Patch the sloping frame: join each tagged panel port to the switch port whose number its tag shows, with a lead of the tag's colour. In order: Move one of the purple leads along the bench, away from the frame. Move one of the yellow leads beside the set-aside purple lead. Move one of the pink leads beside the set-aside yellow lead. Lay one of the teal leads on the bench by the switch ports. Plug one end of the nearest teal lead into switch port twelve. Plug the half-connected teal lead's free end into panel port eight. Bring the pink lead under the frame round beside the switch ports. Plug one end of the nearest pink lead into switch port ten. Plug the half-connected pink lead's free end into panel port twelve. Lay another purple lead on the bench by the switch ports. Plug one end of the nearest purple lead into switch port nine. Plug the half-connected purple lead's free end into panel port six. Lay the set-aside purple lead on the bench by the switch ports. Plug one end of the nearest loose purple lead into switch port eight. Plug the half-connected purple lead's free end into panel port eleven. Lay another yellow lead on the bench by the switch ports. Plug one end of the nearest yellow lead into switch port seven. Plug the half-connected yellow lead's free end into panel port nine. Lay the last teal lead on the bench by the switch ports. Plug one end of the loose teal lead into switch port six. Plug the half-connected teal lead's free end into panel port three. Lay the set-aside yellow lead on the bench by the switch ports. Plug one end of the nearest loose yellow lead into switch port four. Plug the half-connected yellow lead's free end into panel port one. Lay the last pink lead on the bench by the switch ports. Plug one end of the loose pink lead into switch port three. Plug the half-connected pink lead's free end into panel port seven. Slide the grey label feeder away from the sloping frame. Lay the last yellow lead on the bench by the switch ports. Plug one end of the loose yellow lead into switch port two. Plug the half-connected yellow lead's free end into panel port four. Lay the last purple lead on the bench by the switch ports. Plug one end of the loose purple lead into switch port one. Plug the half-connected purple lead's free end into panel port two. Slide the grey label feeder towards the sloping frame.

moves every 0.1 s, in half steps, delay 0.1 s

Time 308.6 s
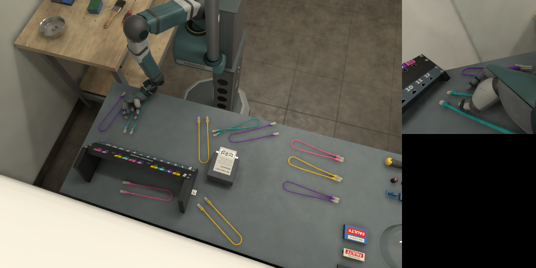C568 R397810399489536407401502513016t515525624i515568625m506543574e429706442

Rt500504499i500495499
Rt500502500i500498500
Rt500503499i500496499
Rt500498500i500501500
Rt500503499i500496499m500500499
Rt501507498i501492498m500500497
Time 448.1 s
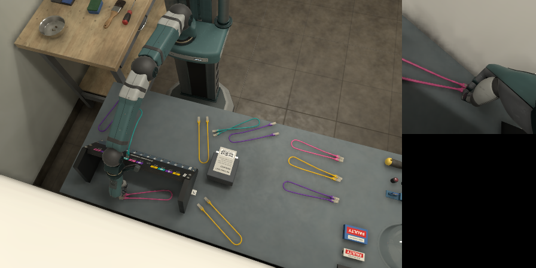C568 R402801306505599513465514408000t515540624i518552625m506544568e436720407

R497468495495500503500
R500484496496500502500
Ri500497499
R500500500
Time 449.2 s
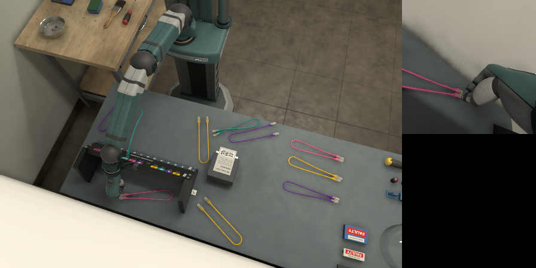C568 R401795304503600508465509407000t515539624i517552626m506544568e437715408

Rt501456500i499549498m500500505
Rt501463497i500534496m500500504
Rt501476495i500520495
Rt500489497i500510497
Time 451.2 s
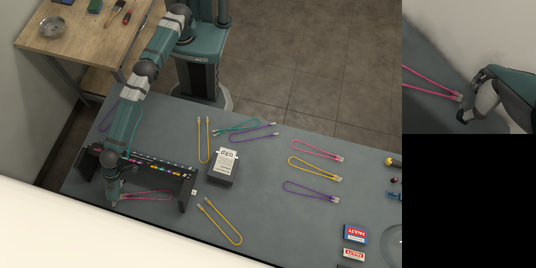C568 R400797301497599510473509404028t516516609i516575607m506543574e436725406

Rt500499496i500502500
R500502500t500502495
R500512500t500499500i500501500e500514500
R500530500t499503500i500496499m500500499e500532500
R500546500t500502499i500500501m500500501e500546500
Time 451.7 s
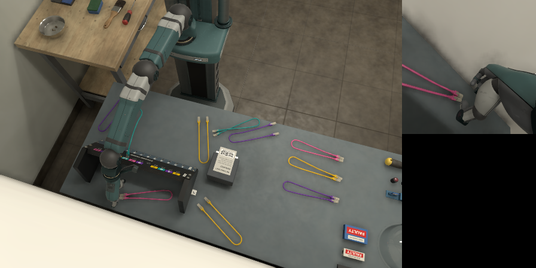C568 R400798301497599510473509404028t516516607i516576607m506543574e436726406

R500550500e500550500
R500546500i500502501m500500501e500548500
R500538500e500542500
R500522500
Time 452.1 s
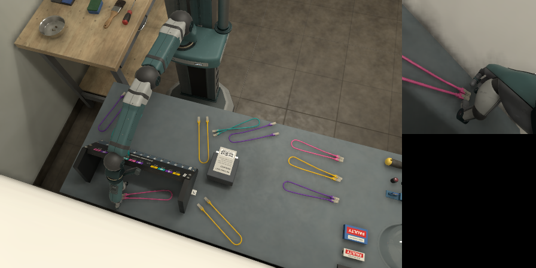C568 R400808301497599510473509404026t516518606i516575608m506543575e436736406

hold
hold
hold
hold
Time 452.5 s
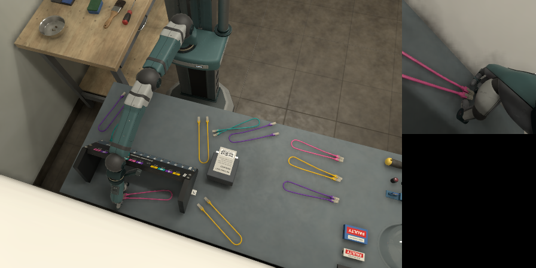C568 R400810301497599510473509404026t516518606i517575608m506543575e436739406

hold
R500506500
R498510501
R498512501
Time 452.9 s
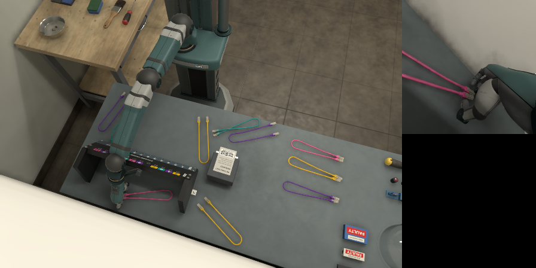C568 R400811301497599510473509404026t516518606i517575608m506543575e436740406

R497510499t501504500i501495500
R499508498
R500506500i500496500
Rt500502500
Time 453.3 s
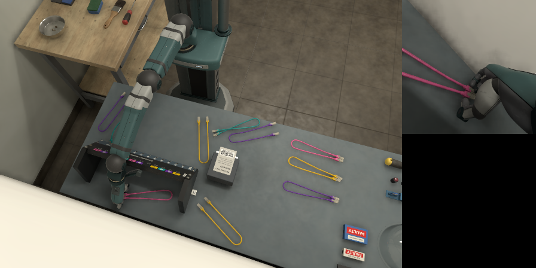C568 R399813301497599510473509404022t517521606i517572608m506543575e436742406

Rt500502500i500495500
hold
Rt501503500i501495500
R500502500t501504500i501495500
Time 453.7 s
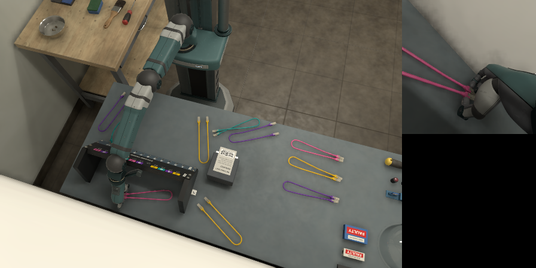C568 R399813301497599510473509404016t517524606i517567608m506543575e436741406

Ri500495500
Rt500499500i500499500
Rt499501499i500498499m500500498
Rt500504498i501496497m500500497
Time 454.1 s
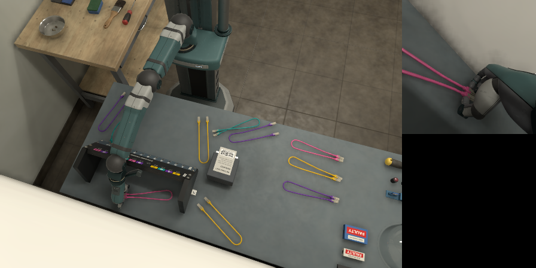C568 R399813301497599510473509404014t517525607i517565608m506543575e436742406

Rt500507498i501494497m500500497
Rm500500497
Rt500506498i501492497m500500497
Rt500506498m500500497
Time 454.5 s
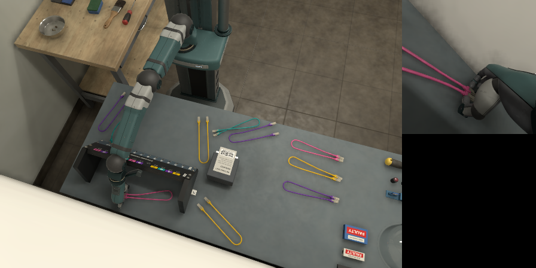C568 R400813301497599510473509404012t518527606i518565607m506544571e436742406

Rm500500497
Rm500500497
Rm500500497
Rm500500497
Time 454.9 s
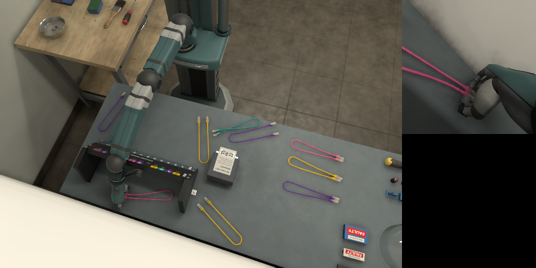C568 R400813301497599510473509404012t518528606i517565608m506544567e436742406

Rm500500497
hold
Rm500501498
hold
Rm500501499
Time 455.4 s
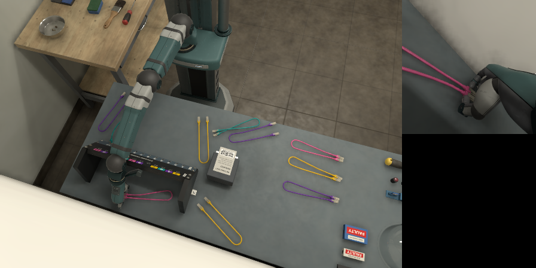C568 R400813301497599510473509404012t518528606i517565608m506545563e436741406

hold
hold
hold
Rt499505498
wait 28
Rt499505498
hold
hold
hold
Ri502491496
hold
hold
hold
hold
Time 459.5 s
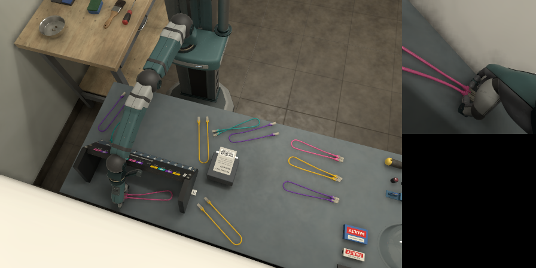C568 R400813301497599510473509404012t518528607i518565608m506545563e436742406

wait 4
R500498500
R500492500e499492498
R500482500e499482498
R500470500e499472498
R500462500e499466498
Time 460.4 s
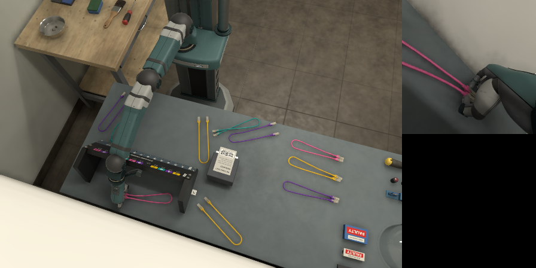C568 R400811301497599510473509404012t517528607i518564608m506545563e436740406

R499456498e500460500
R498448501e500452500
R498454501e500456500
R500456500e500458500
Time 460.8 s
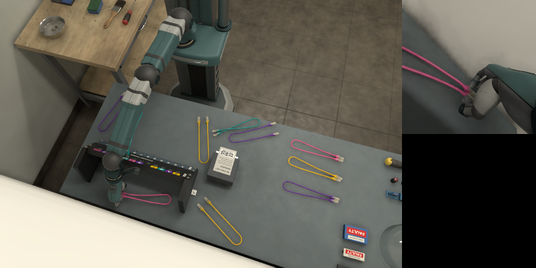C568 R399802301497599510473509404012t517528607i518564608m506545563e436731406

R500456500i501493497e500456500
R500458500e500458500
R501456502e501456497
R500458500e500458500
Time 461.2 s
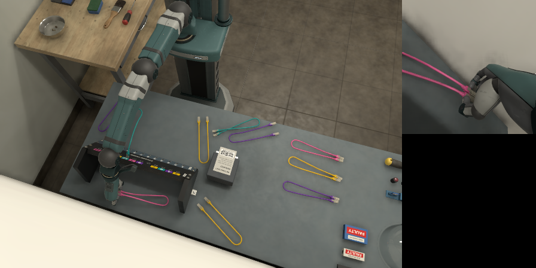C568 R399794301497599510473509404012t517528607i518564607m506545563e436722406

R500460500e500462500
R500466500e500466500
R500464500e500464500
R500464500e500464500
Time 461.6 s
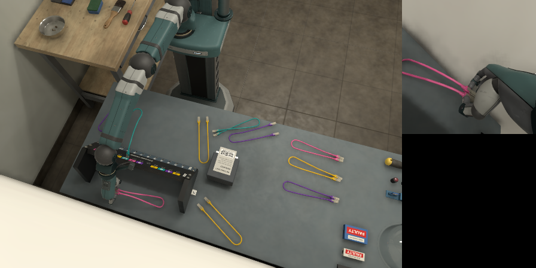C568 R399786301497599510473509404012t517528607i518564608m506545563e436714406

R500458500t501505497e500460500
R500462500e500462500
R500462500e500462500
R500458500e500458500
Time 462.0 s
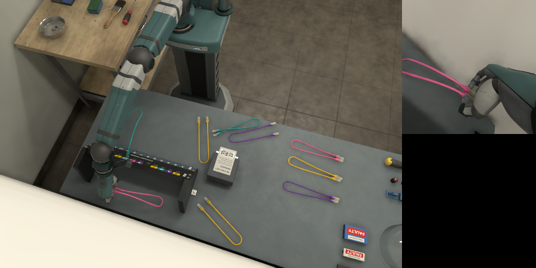C568 R399778301497599510473509404012t517528607i518564608m506545563e436706406

R500456500e500456500
R501456502e501454497
R502454499e500454500
R502454499e500456500
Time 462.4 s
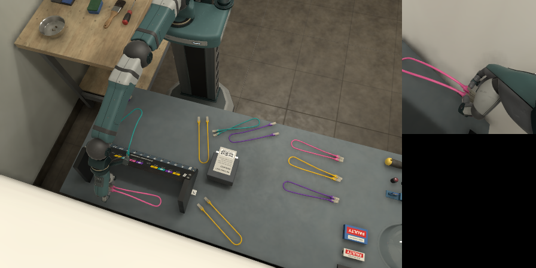C568 R399768301497599510473509404012t517528607i518564608m506545563e436697406

R500458500e500458500
R501456502e500456500
R500464500e500464500
R500466500e500466500
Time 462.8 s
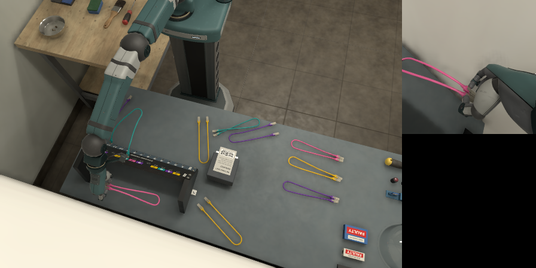C568 R399760301497599510473509404012t517528607i518564608m506545563e436688406

R500462500t500506496e500462500
R500460500e500462500
R500464500e500466500
R500460500e500460500
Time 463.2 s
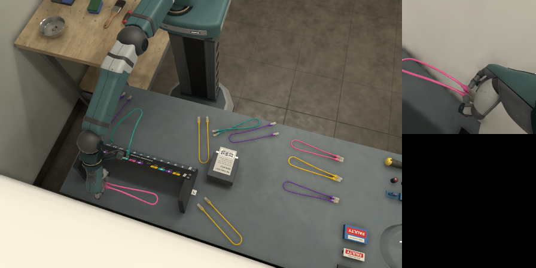C568 R399752301497599510473509404011t517528607i518564608m506545563e436680406

R500458500t500505497e500458500
R501460502e501460497
R500464500e500466500
R500470500e499468498
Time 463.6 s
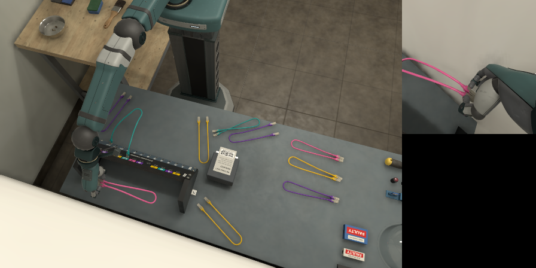C568 R399743301497599510473509404011t518528607i518564608m506545563e436672406

R500478500e499474498
R500488500e500484500
hold
hold
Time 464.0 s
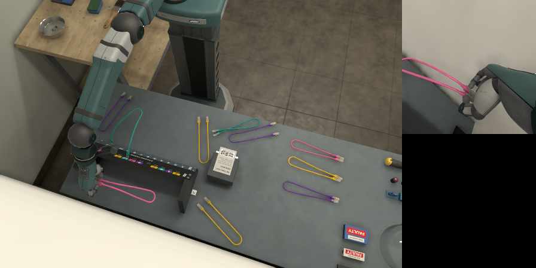C568 R399738301497599510473509404011t518528607i518564608m506545563e436667406

hold
hold
hold
R502484504
R504466509
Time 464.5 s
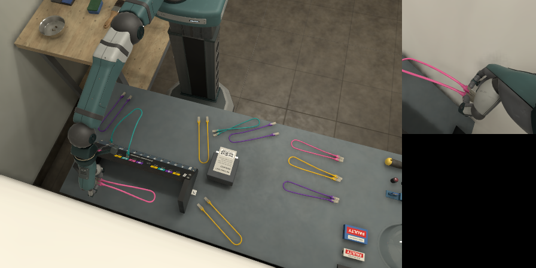C568 R399738301497599510473509404011t518528607i518564608m506545563e436667406

R504444514
R507432519
R509414524
R516404534
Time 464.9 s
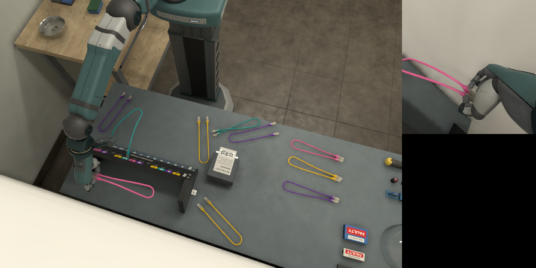C568 R400727304496599510473509404011t518528607i518564608m506545563e437654408

R532406554500498500500
R550416574502496499500
R568434592502494499500
R577452603502494499500
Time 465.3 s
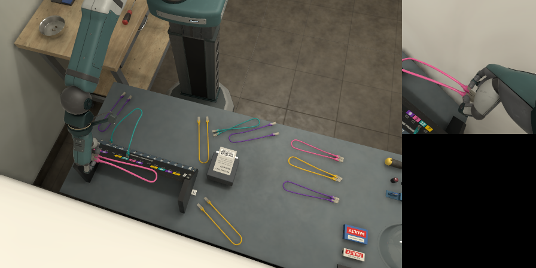C568 R408708316496599510475508404011t518528607i518564608m506545563e441630417

R582462609502494499500
R584462608502492499500
R584462608502490499500
R584462608502490499500
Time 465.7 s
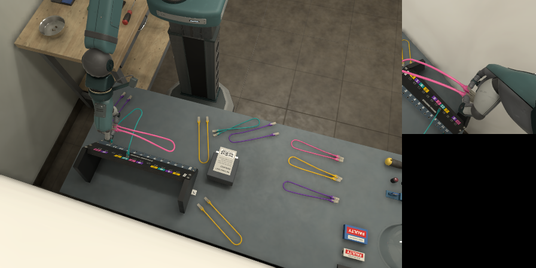C568 R424700339495599509480508402011t518528607i518564608m506545563e451607436

R586462608504490498500
R584464604504490498500
R576466597504490498500
R568470583502490499500
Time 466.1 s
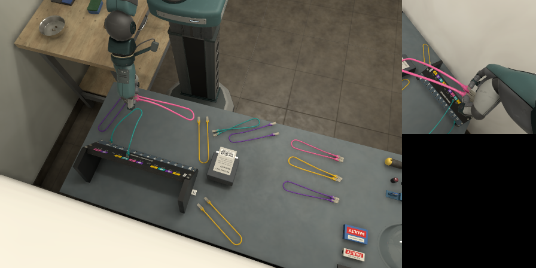C568 R441693361495599509487508401011t518528607i518564608m506545563e460595457

R558476568502490499500
R548480555502492499500
R537484540502494499500
R526490527502494499500
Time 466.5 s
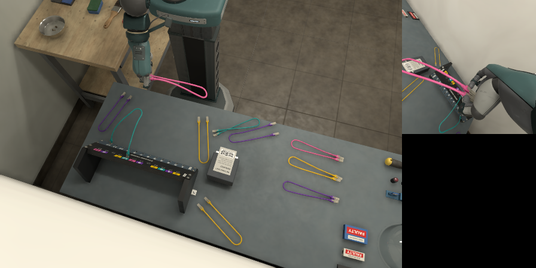C568 R451688375494599508493508401011t518528607i518564608m506545563e465591475

R515494513
hold
hold
hold
